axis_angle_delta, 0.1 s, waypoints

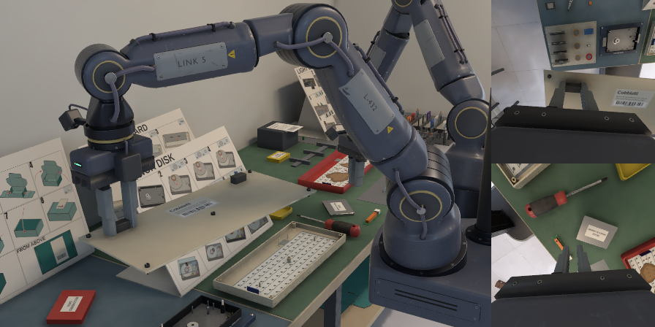R 382 -305 109, 2 4 -100, 89 -46 0, 13. L 377 608 360, -1 -1 -100, -20 -98 1, 27. Base. Camera -234 1229 754, 50 -80 -34, -85 -53 -2

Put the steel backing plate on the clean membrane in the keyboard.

right position: -0.4 -9.9 -0.4; rotation: -0.08 0.00 1.00 12.2
left position: -0.1 -0.1 0.0; rotation: -0.78 0.62 0.04 0.4; gripper: 0.1
base: 0.0 0.0 0.0
